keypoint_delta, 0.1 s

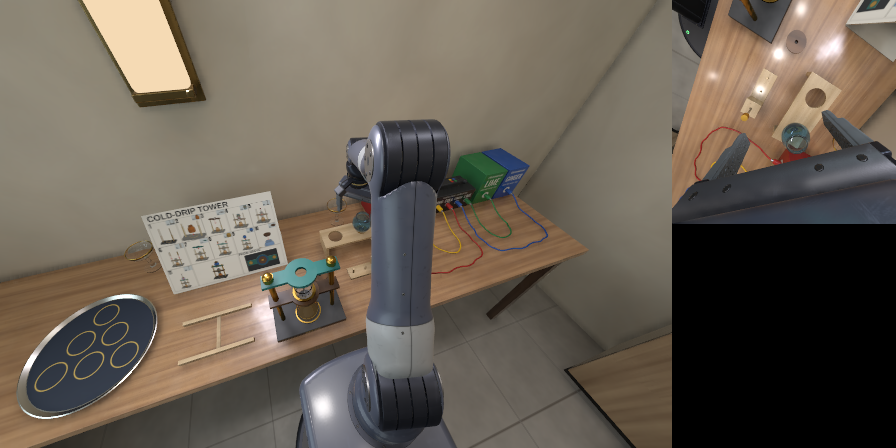R 67 544 580, 0 100 -1, -91 0 42, 106. Base. Camera 803, 0 72 69, 100 0 0

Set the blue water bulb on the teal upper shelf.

R511521530508500520495499483
